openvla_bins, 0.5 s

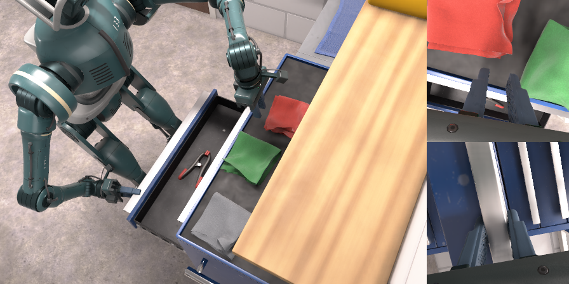R -274 190 1502, 98 10 -19, -12 -50 -86, 24. L 127 -90 1132, 28 54 79, -42 81 -41, 22. Base. Camera 1417, -12 -50 -86

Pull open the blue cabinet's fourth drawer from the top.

129 128 128 128 128 128 111 128 128 128 128 128 128 52 128 128 128
